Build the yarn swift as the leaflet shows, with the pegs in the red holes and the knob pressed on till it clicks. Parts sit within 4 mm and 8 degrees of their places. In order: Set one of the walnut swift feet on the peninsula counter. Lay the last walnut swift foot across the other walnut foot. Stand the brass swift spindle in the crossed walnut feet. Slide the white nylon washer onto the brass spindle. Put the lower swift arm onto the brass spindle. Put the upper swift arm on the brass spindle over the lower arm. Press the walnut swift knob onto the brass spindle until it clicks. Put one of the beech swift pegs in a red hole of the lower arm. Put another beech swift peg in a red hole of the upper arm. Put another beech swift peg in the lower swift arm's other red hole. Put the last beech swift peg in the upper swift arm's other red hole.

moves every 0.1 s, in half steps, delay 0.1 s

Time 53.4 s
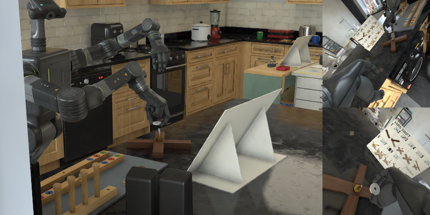C515 R496632684499600500596501471030t515524624i524569625m506569625r490542560l479540554e424600629 L496598801500600500452500587049t515485624i524421625m507421626r490460566l479461559e426583857

R504534522l500500499
R500524503i500498499r500500499
R496512498
hold
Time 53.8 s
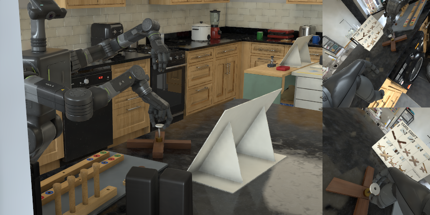C515 R498638691499600500596501472030t515524624i524569625m506569625r490541560l479540554e427603634 L496598801500600500452500587049t515485624i524421625m507421626r490460566l479461559e426584857

Rt500506499i499497500m500496499
Rt500507499m500495499r500501499l500501499
Rr500501498
Rl500501499
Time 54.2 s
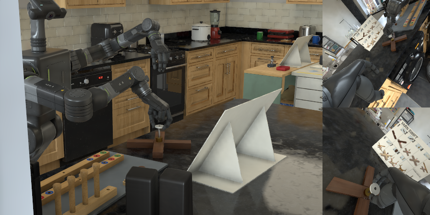C515 R498638691499600500596501472029t515524624i524568625m506569625r490542559l479540553e427603634 L496598801500600500452500588049t515485624i524421625m507421626r490460566l479461559e426584857

Rt500506499i500498499m500497499
Rt500504499i500499499m500498499r500500501
Rl501499501
Ri500499500r500499502l501499502
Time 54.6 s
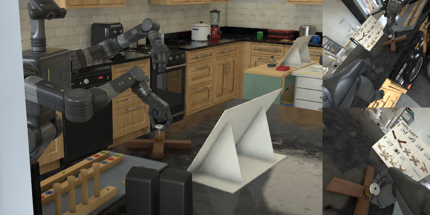C515 R498638691499600500596501472030t515524624i524568625m506569625r490542558l478541552e427603634 L496598801500600500452500587049t515485624i524421625m507421626r490460566l479461559e426584857

Rt500505499m500497499
Rt500507499i499497500m500496499
R498498497m500495499r500501499l500501499
R495498496r500501498l500501498
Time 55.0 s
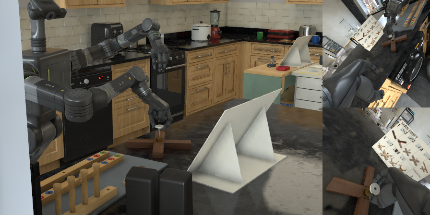C515 R498638691499600500596501472029t515524624i523568625m506569625r490541560l479540554e427603634 L496598801500600500452500587049t515485624i524421625m507421626r490460566l479461559e426584857

Rm500496499
Rt500505499i500498500m500497499
Rt500504499i500499500m500498499r500500501l500500501
R499498498r500499502l500499502
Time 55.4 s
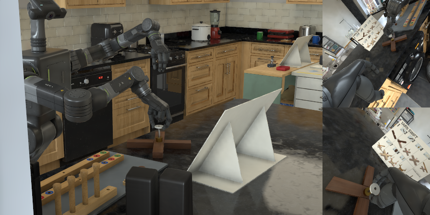C515 R498638691499600500596501472029t515524624i523568625m506569625r490542558l479541552e427603634 L496598801500600500452500587049t515485624i524421625m507421626r490460566l479461559e426584857

Rt500503500
R497498500500500497500r500499502l501499502
R496500501t500504499
R494504499
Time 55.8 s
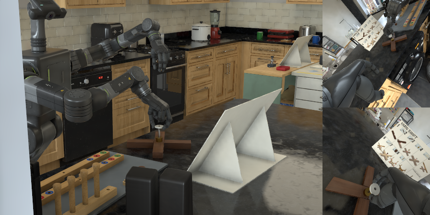C515 R498638691500600500596500472030t515523625i523568625m506569625r490541560l479540555e427603634 L496599801500600500452500587049t515485624i524421625m507421626r490460566l479461559e426584857

R494508499502500499500t500503500i500499500
R497510500t500503500
R497510500t500505499
R497508500
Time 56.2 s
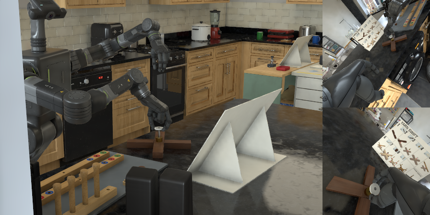C515 R497640691501600501596499472030t515523625i523568626m506569625r490541561l479540555e426604633 L496598801500600500452500587049t515485624i524421625m507421626r490460566l479461559e426584857

R497508500t500504499
R499508498t500502500m500498500
R498510497t500503500r500500501
R496510498l500500501
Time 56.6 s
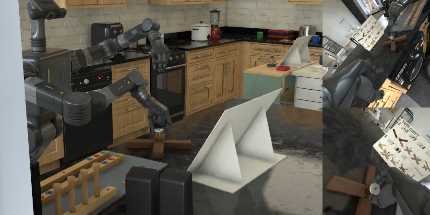C515 R498642691501600501596499472030t515524624i524569626m506569625r490541561l479540555e426606633 L496598801500600500452500587049t515485624i524421625m507421626r490460566l479461559e426584857

R496510498t500503499
R497508500t500502499i500500499
R499508498m500499500r500500501l500500501
R499508498t500501500
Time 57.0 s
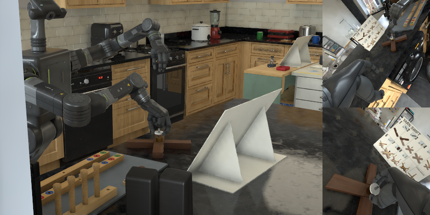C515 R497645691501600501596499472031t515524624i524569625m506569626r490541562l479540556e426607633 L496598801500600500452500587049t515485624i524421625m507421626r490460566l479461559e426584857

R497508500t501505500i500498500m500497499
R497508500t501508499i500496500m500495498r499500498l500500498
R497508500t501509498r499500497
R498510497t500507499
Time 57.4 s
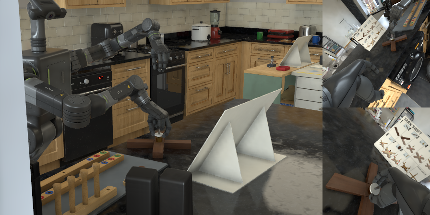C515 R498647691501600501596499472029t516524624i524568625m506569625r490541562l479540556e426608634 L496598801500600500452500587049t515485624i524421625m507421626r490460566l479461559e426584857

R498510497t500505499i499498499m500497499r500501498l500501498
R498510497t500504499
R497508500l501500500
Rt500504499i500499500r500500501
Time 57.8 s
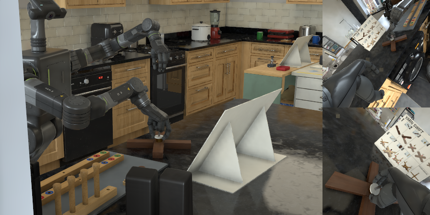C515 R498649691501600501596499472029t516524624i523568625m506569625r490542559l478541554e425609633 L496598801500600500452500587049t515485624i524421625m507421626r490460566l479461559e426584857

R497498500t500506499i500498500
Rt500507499m500496499
Ri500497500r500500499l500501499
Rr500500498
hold
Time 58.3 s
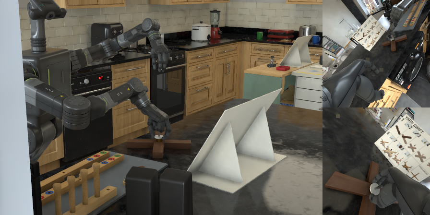C515 R497649691501600501596499472029t515524624i524568625m506569625r490542560l479541554e425610634 L496598801500600500452500587049t515485624i524421625m507421626r490460566l479461559e426584857

hold
Rt500506499l500500499
Rt500502500i500499500m500498500l500500499
Rt500499500i500501500m500501500l500500501
Rt500499500l500500501
Rt500498500i500502500m500502500
Rt500498500i500503500m500503500
Rt500496500i500505500m500505500r500500501
Rt500495500i500507500m500506500r500498503l500500502
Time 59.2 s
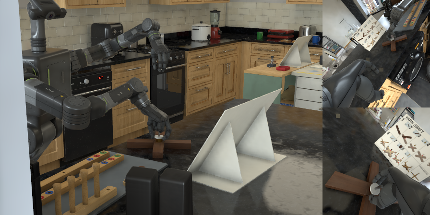C515 R497649691501600501596499472035t515522624i524571626m506572625r490542558l478541553e425610634 L496599801500600500452500587049t515485624i524421625m507421626r490460566l479461559e426584857

Rr500498503
Rr500498503l501498503
Rr500500502l501498503
Rr500500502l501499503
Rr500500502
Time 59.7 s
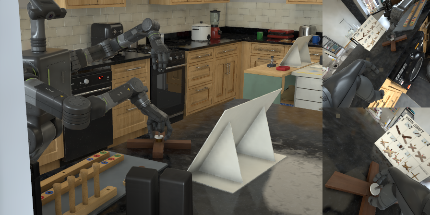C515 R497649691501600501596499472045t515517624i524577626m506577625r490540563l479539558e425610634 L496598801500600500452500587049t515485624i524421625m507421626r490460566l479461559e426584857

Rr500500502l500500502
Rr500500502
hold
Rr500501501
hold
R496488498
R496466498
R498438497
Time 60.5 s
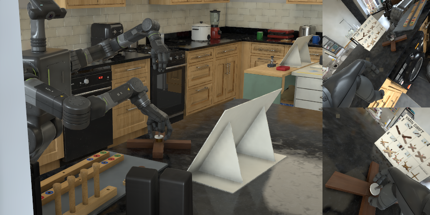C515 R497649691501600501596499472045t515517624i524577626m506577625r490540566l478539560e425609634 L496599801500600500452500587049t515485624i524421625m507421626r490460566l479461559e426584857

R494412492
R484406477
R465424451500502500500
R449456426500506500500e460476438
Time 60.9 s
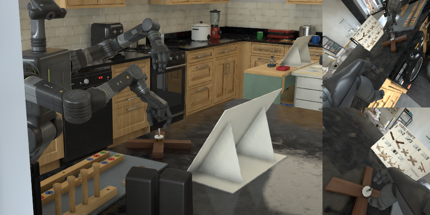C515 R496633689501600501596499472045t515517624i524577626m506577625r490540566l478539560e426603632 L496599801500600500452500587049t515485624i524421625m507421626r490460566l479461559e426584857

R440484410500506500500
R436500405500506503500
R437506407500506503500
R437508407500506503500
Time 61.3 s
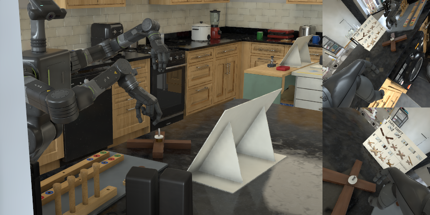C515 R485628673501600501595499469045t515517624i524577626m506577625r490540566l478539560e415600618 L496598801500600500452500587049t515485624i524421625m507421626r490460566l479461559e426584857

R437508407500506500500
R436508408500506500500e406494442
R435508407500506500500
R436508405498506501500
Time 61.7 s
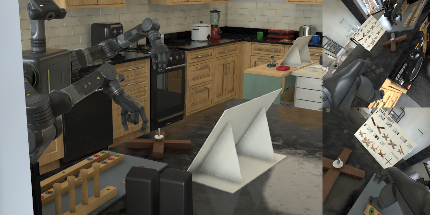C515 R472630654501600501593499464045t515517624i524577626m506577625r490540566l478539560e397601605 L496598801500600500452500587049t515485624i524421625m507421626r490460566l479461559e426584857

R438508404498506501500
R439508409501506502500
R439508409501506502500
R437508407500506500500
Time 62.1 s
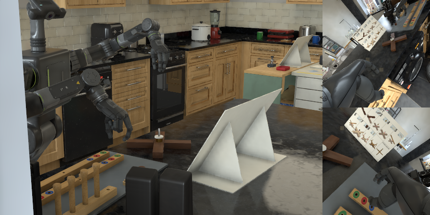C515 R460632636501600500592499461045t515517624i524577626m506577625r490540566l478539560e375599597 L496598801500600500452500587049t515485624i524421625m507421626r490460566l479461559e426584857

R437506407500506500500
R436508405498506501500
R439508406498506501500
R439508406500506500500
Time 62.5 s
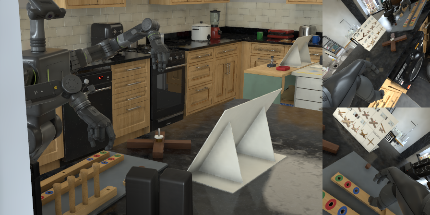C515 R447634617500600500590500457045t515517624i524577626m506577625r490540566l478539560e352594595 L495598801500600500452500587049t515485624i524421625m507421626r490460566l479461559e426584857

R440508407500506500500
R443512415500506500500
R453520428500506500500
R466528446
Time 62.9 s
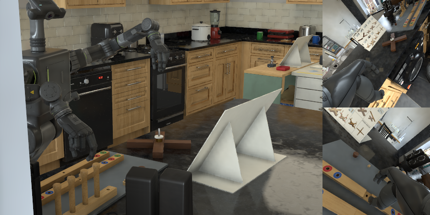C515 R434636598500600500588500453045t515517624i524577626m506577625r490540566l478539560e334586599 L495598801500600500452500587049t515485624i524421625m507421626r490460566l479461559e426584857

R482532471
R496526491
R502514499
hold
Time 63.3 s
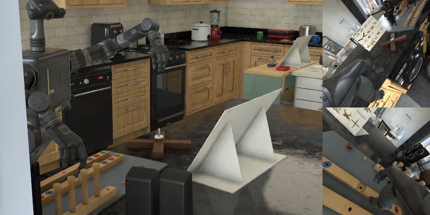C515 R429642591501600500588500452045t515517624i524577626m506577625r490540566l478539560e329583601 L495598801500600500452500587049t515485624i524421625m507421626r490460566l479461559e426584857

hold
hold
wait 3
R503500500
R504500502
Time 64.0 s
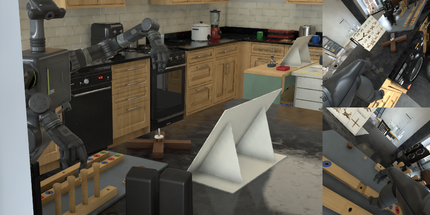C515 R429642591501600500588499452045t515517624i524577626m506577625r490540566l478539560e329583600 L495598801500600500452500587049t515485624i524421625m507421626r490460566l479461559e426584857

hold
hold
hold
R500514500
R501530502
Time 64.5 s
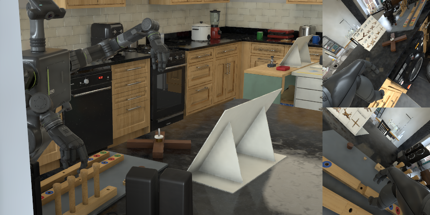C515 R430643591501600500588499452045t515517624i524577626m506577625r490540566l478539560e330584600 L495598801500600500452500587049t515485624i524421625m507421626r490460566l479461559e426584857

R501542502
R501542502
R500538500
R500528500
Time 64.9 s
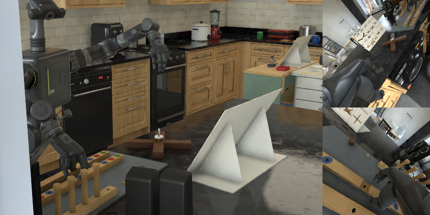C515 R430650592500600500588500452045t515517624i524577626m506577625r490540566l478539560e331584600 L495598801500600500452500587049t515485624i524421625m507421626r490460566l479461559e426584857

R500516500
hold
hold
Rt500503500i500496500m500497500
Rt500505500i500494500m500495500
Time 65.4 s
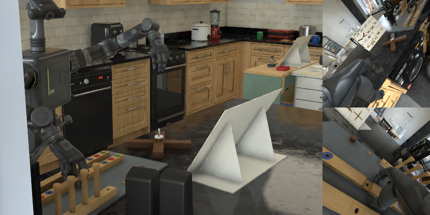C515 R430654592501600500587500452045t515517624i524577626m506577625r490540566l478539560e332585600 L495598801500600500452500587049t515485624i524421625m507421626r490460566l479461559e426584857

R502498499t500505500m500495500
Rt500505500i500494500m500495500
Rt500504500i500494500m500495500
Rt500504500i500494500m500495500
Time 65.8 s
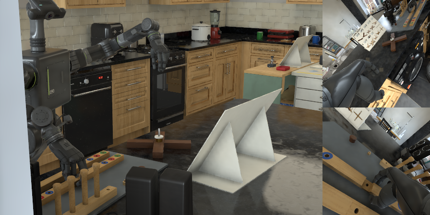C515 R430654592501600500588499452034t515522624i524571626m506571625r490540566l478539560e332585600 L495598801500600500452500587049t515485624i524421625m507421626r490460566l479461559e426584857

Rt500504500i500494500m501495500
Rt499500500i499499500m501495500
Rt500505499i499496499m500498499
Rt501518495i498490497m499493497r500500498l501500498
Rt503529490i498485495m499488494r500500497
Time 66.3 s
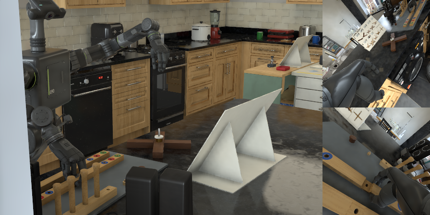C515 R430654592501600500587499452027t515524625i524566626m507566626r490540566l478539560e332585599 L495598801500600500452500587049t515485624i524421625m507421626r490460566l479461559e426584857

Rt503532488i498483494m499486494l501500497
R500494500i498483494r500500497
R502472499504500499500r500500497l501500497
R504450502509498496500m500486494e486498505
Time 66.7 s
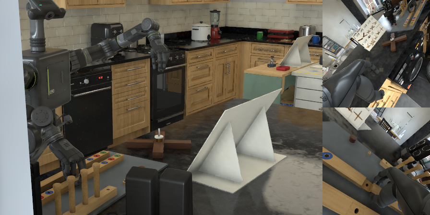C515 R430654592500600500587500452024t515526624i524565626m506566625r490540563l479539557e332585600 L495598801500600500452500587049t515485624i524421625m507421626r490460566l479461559e426584857

R511440522509488496500r500500497l500500498e488502504
R520446548508476497500l500500498
R528462569506466498500
R532480578502462499500r500501498l500501498
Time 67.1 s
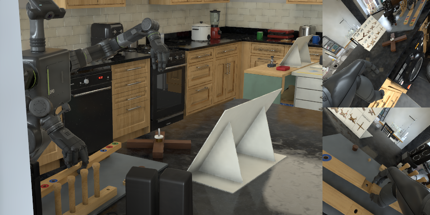C515 R432644596503600505591500459024t515526624i524565626m506566625r490540559l479539554e330585600 L495598801500600500452500587049t515485624i524421625m507421626r490460566l479461559e426584857

R533488583500460500500
R534488581500460500500
R535486583503460500500r499501499l500501499
R535486583502460499500
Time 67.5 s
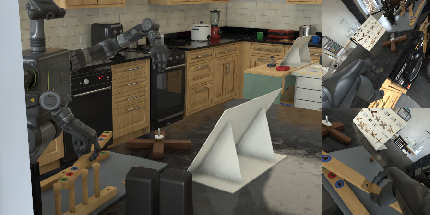C515 R438640612501600506599500485024t515526624i524565626m506566625r491541557l479540552e336588598 L495598801500600500452500587049t515485624i524421625m507421626r490460566l479461559e426584857

R535486583502460499500
R536486580500460500500r500501499l500501499
R538486579501460502500
R540488579501460502500
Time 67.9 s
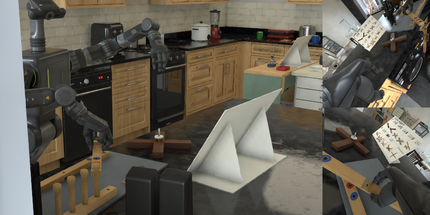C515 R445638629499600507599500514024t515526624i524565626m506566625r490542557l478541551e348593596 L495598801500600500452500587049t515485624i524421625m507421626r490460566l479461559e426584857

R544488574502460499500
R546486573502460499500e586520507
R548486569502460499500e590514511
R551486570500460500500
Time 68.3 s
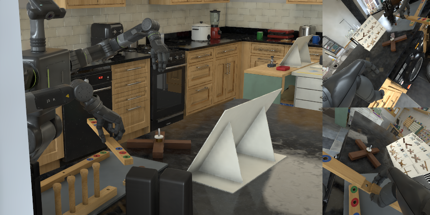C515 R454636645497600507591500541024t515526624i524565626m506566625r490542556l478542551e365598596 L496598801500600500452500587049t515485624i524421625m507421626r490460566l479461559e426583857

R554488567500460500500
R557486565502460499500
R557486562502460499500t505531488r500501500
R559486561500460500500
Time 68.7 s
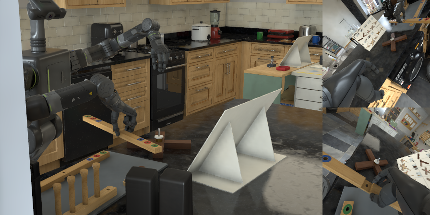C515 R465634658495600506576500565024t515526624i524565626m506566625r490542556l478542551e385601600 L496598801500600500452500587049t515485624i524421625m507421626r490460566l479461559e426584857

R562486559500460500500
R567486555500460500500
R568486552500460500500
R568484552502460499500
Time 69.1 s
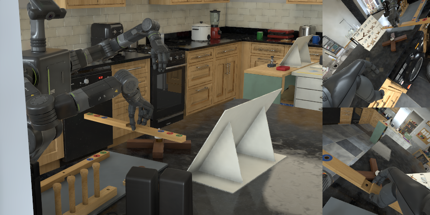C515 R479631670493600504554500584024t516526624i524565626m506565625r490543556l478542551e405603611 L496598801500600500452500587049t515485624i524421625m507421626r490460566l479461559e426584857

R568486552502460499500
R568486552499460498500
R566486551499462498500
R564488550499464498500
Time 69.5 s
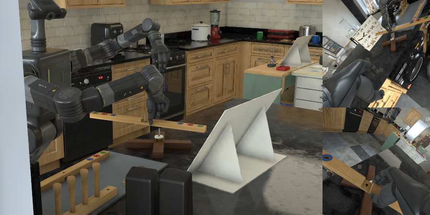C515 R493629681492600503527500596024t516526624i524565626m506565625r490543556l478542551e424600629 L496599801500600500452500587049t515485624i524421625m507421626r490460566l479461559e426584857

R551504540500470500500
R536522529500478500500
R517532513499488498500
R504530502
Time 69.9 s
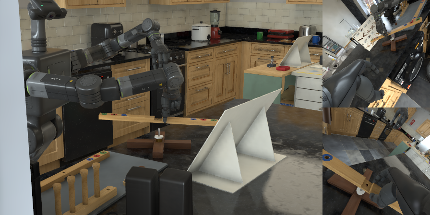C515 R505630690491600501506499600024t516526624i524565626m506565625r490543556l478542551e436594651 L496599801500600500452500587049t515485624i524421625m507421626r490460566l479461559e426584857

R496520495
hold
hold
R497496500
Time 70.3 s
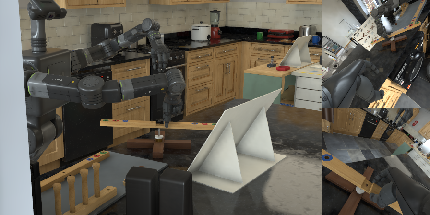C515 R505635690492600500504500600024t516526624i524565626m506565625r490543556l478542551e437596653 L496598801500600500452500588049t515485624i524421625m507421626r490460566l479461559e426584857

hold
hold
Rt503531489m499486495
hold
hold
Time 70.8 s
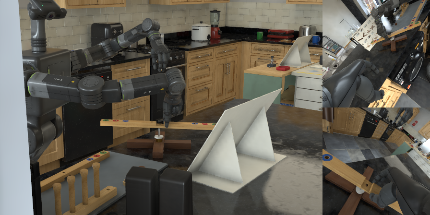C515 R506635691493600500504500600024t516526624i524565626m506565625r490543556l478542551e437596653 L496599801500600500452500587049t515485624i524421625m507421626r490460566l479461559e426584857

hold
hold
hold
R493496497
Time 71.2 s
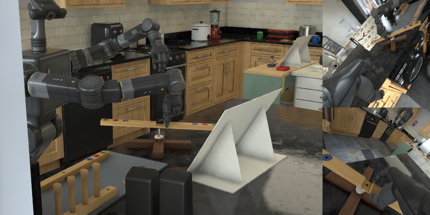C515 R506635691493600500504500600024t516526624i524565626m506565625r490543556l478542551e437596653 L496599801500600500452500587049t515485624i524421625m507421626r490460566l479461559e426584857

hold
R493496497
R494496499501500502500
hold
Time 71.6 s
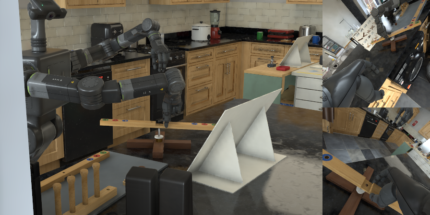C515 R505635690493600500504500600024t516526624i524565626m506565625r490543556l478542551e436596652 L496598801500600500452500587049t515485624i524421625m507421626r490460566l479461559e426584857

hold
hold
R494498499502498496500
R493500500504498495500e495500484
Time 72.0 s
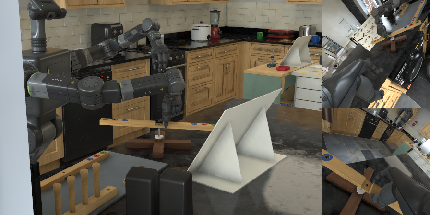C515 R505635691492600501504500600024t516526624i524565626m506565625r490543556l478542551e437596652 L496599801500600500452500587049t515485624i524421625m507421626r490460566l479461559e426584857

R492504499502498496500e495502486
R496506498
R497508500
R497508500
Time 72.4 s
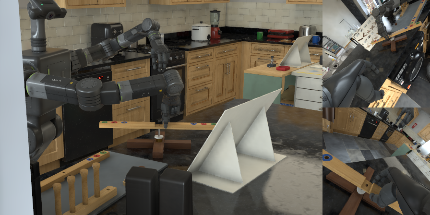C515 R504636691495600502503498600024t515526624i524565626m506565625r490543556l478542551e435597649 L496598801500600500452500588049t515485624i524421625m507421626r490460566l479461559e426583857

R497508500
R496508498
R496506498
R496508498
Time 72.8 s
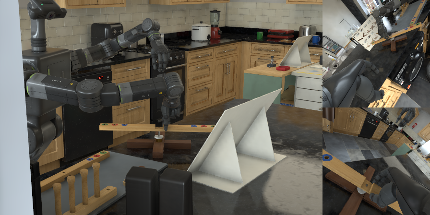C515 R504638691495600502502498600024t515526624i524565626m506565625r490543556l478542551e435598650 L496599801500600500452500587049t515485624i524421625m507421626r490460566l479461559e426583857

R497508500
R497508500
R497508500
R496508498
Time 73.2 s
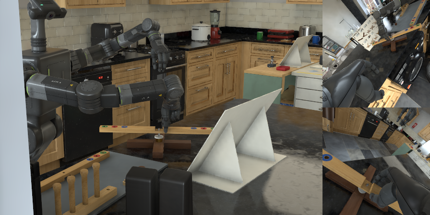C515 R504641691495600502502498600024t515526624i524565626m506565625r490543556l478542551e435599650 L496599801500600500452500587049t515485624i524421625m507421626r490460566l479461559e426583857

R496508498
R496506498
R496508498
R496508498
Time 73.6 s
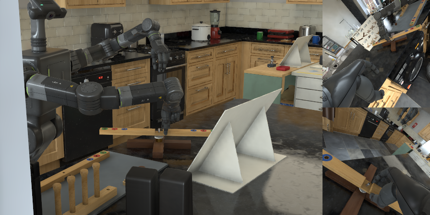C515 R504643691495600502502498600024t515526624i524565626m506565625r490543556l478542551e435601650 L496598801500600500452500587049t515485624i524421625m507421626r490460566l479461559e426583857

R496508498
R497506500
hold
R496502498
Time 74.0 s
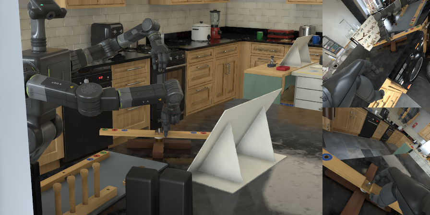C515 R504645691495600502503498600024t515526624i524565626m506565625r490543556l478542551e435602650 L496598801500600500452500587049t515485624i524421625m507421626r490460566l479461559e426583857

R496496498
hold
hold
hold
